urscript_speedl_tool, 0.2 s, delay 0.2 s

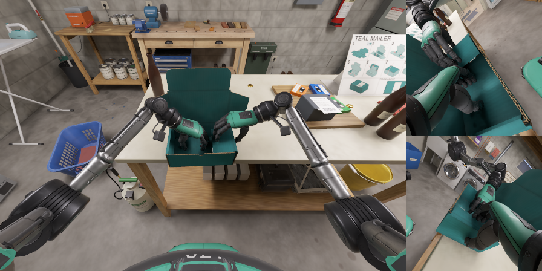R 85 424 365, -34 94 -2, -94 -34 -3, 55, tips 15 11 124, 21 81 126, 4 81 126, -12 81 122, -28 83 110. L -37 466 360, 0 100 1, -100 0 -5, 50, tips 15 -14 125, 21 -80 125, 4 -80 125, -12 -80 122, -27 -82 109. Base. Head 0 45. Camera 1384, 0 74 67, 100 0 0

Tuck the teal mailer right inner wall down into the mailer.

speedl(in_tool([-0.001, -0.014, 0.021, 0.24, 0.00, 0.00]), a=5) # right
rq_move(119) # right
set_thumb([0.000, -0.005, -0.005]) # right
set_index([0.000, -0.023, -0.002]) # right
set_middle([0.000, 0.005, 0.000]) # right
set_ring([0.000, -0.026, 0.000]) # right
set_little([0.000, -0.021, 0.000]) # right
speedl(in_tool([0.000, 0.000, 0.000, 0.00, 0.00, 0.00]), a=5) # left
rq_move(114) # left
set_thumb([0.000, 0.000, 0.000]) # left
set_index([0.000, 0.000, 0.000]) # left
set_middle([0.000, 0.000, 0.000]) # left
set_ring([0.000, 0.000, 0.000]) # left
set_little([0.000, 0.000, 0.000]) # left
set_base([0.000, 0.000, 0.00])
set_head([0.00, 0.00])
